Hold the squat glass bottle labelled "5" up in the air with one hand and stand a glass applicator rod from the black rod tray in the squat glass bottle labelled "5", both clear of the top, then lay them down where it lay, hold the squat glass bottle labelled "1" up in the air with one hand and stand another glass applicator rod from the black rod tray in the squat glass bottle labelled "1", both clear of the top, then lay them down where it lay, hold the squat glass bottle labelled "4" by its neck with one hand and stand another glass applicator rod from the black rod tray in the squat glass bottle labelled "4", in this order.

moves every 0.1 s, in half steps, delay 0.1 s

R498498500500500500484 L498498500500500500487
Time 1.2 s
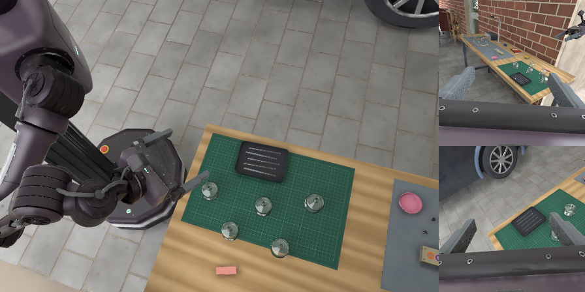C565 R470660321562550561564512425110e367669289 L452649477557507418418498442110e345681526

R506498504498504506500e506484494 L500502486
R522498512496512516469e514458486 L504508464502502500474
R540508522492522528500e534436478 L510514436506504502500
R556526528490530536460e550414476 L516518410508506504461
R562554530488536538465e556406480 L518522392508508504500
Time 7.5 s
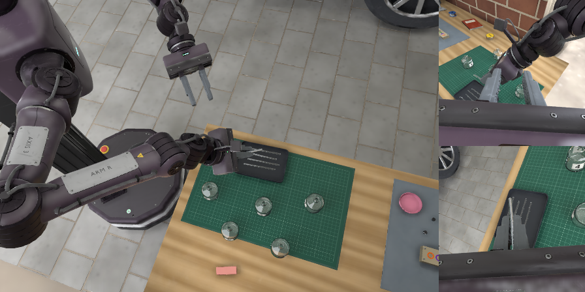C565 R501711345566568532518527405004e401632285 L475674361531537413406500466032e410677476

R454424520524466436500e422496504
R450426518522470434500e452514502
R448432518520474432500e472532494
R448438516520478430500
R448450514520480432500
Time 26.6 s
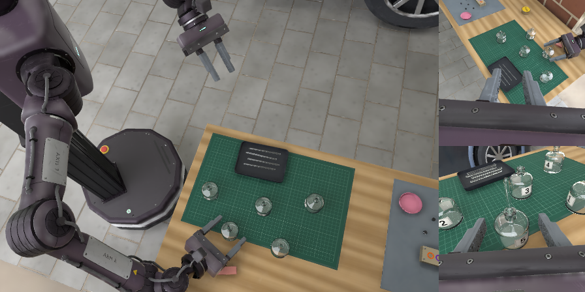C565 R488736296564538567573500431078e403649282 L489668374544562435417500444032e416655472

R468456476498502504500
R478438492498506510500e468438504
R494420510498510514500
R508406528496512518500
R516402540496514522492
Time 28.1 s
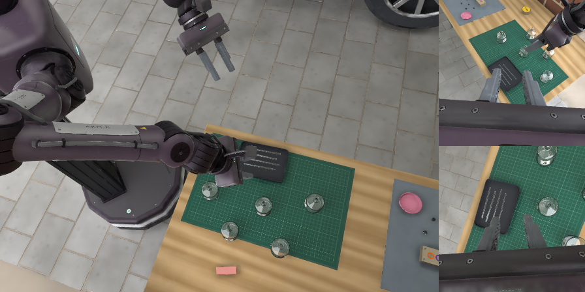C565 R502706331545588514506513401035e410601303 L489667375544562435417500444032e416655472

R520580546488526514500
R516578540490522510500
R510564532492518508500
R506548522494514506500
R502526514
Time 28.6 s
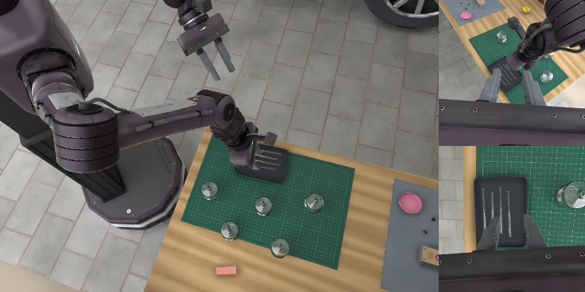C565 R508727343533594494480501402035e439614310 L489668375544562435417500444032e416655472

R498506506500502500500
hold
hold
R502504500500500500474
R506512498
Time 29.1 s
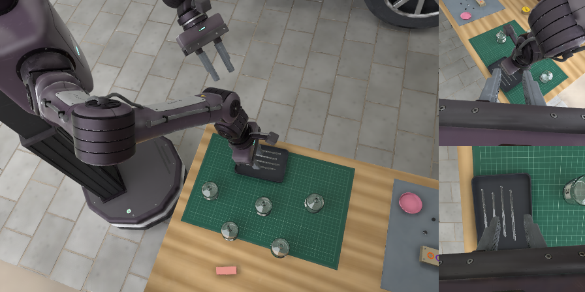C565 R509730344531595492477500403035e442616313 L489667374544562435417500444032e416655472

R510518496500498500500
R512520494
R510520494
R506518496502500500500
R502516500
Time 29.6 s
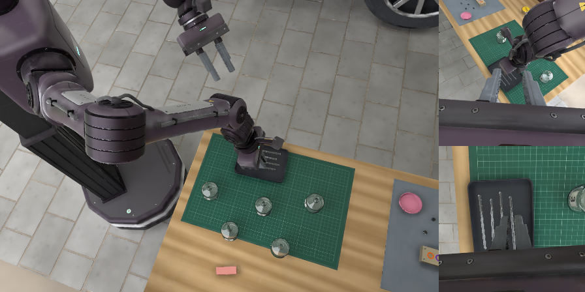C565 R512736343531595492477500403008e446619314 L489668374544562435417500444032e416655472

R498512500500500500500
R496510500
R498510500
R498508500
R496506500
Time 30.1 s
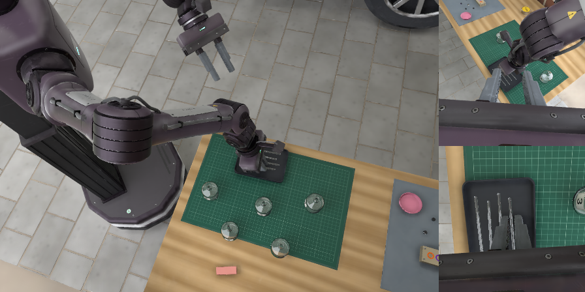C565 R513740343530595493477500403008e448621315 L489667375544562435417500444032e416655472

R498504502
R498502502
hold
hold
R496498500500500500492
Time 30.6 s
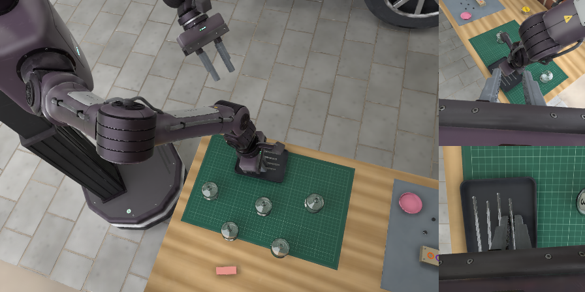C565 R513742343531595493477500403008e449622315 L489667375544562435417500444032e416655472

hold
hold
hold
hold
hold
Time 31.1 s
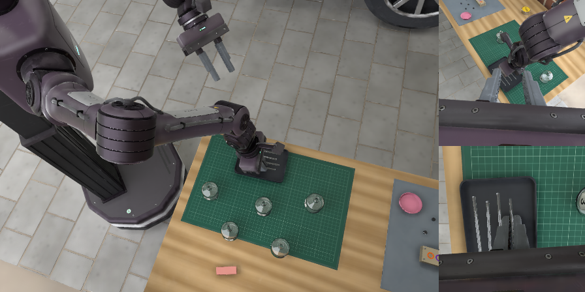C565 R513742343530595493477500403004e449622315 L489667374544562435417500444032e416655472

R496486500
R496474502502498498500
R494460508508490496500
R490452512516480492500
R488448520524470486500e438490448
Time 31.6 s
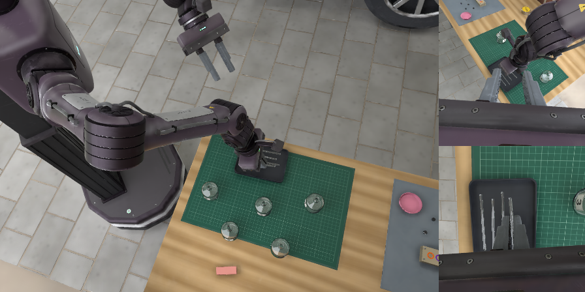C565 R512736344533594499483505402004e445620312 L489668375544562435417500444032e416655472

R484448526528462482500e432486452
R482444530532456476500e430486458
R480440536538452470500e434486466
R478438536540452464500e444492474
R476436534538454460500
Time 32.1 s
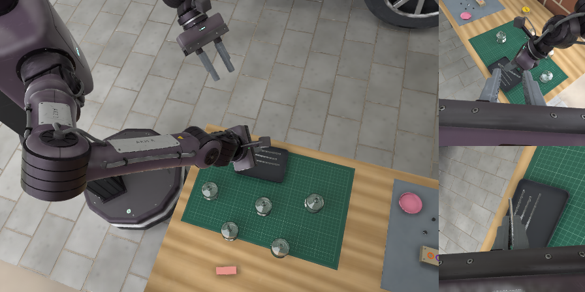C565 R508720352544579542526534409004e425615299 L489667375544562435417500444032e416655472

R476434534538456456500
R476432534540458452500
R474432532540462450500
R474430528538464448500
R472430528540468446500
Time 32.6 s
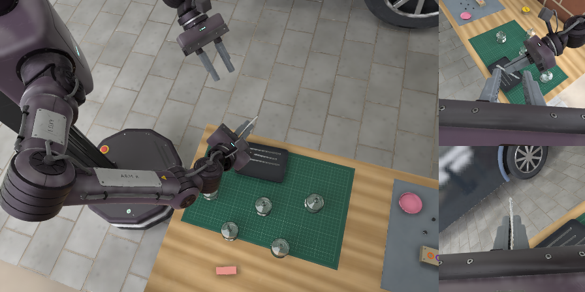C565 R502702361545535582573538444004e417620293 L489667374544562435417500444032e416655472

R472430528540474444500
R472432526540480444500
R472436522540482448500
R474448518536486456500
R480460514528492468500
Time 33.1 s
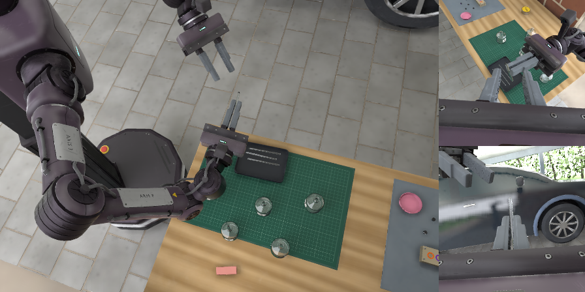C565 R494682367528477593596506472004e424641289 L489667374544562435417500444032e416655472

R488476508516496482500
R494490504
R496498502502500498500
hold
hold
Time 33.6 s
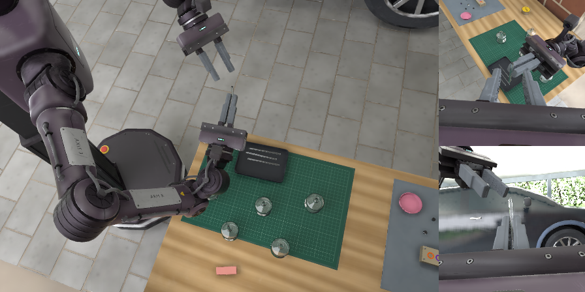C565 R493679368524468591597500474004e426646289 L489667375544562435417500444032e416655472

L500502496
L504508490
L508514484498500498500
L512520478
L512520478
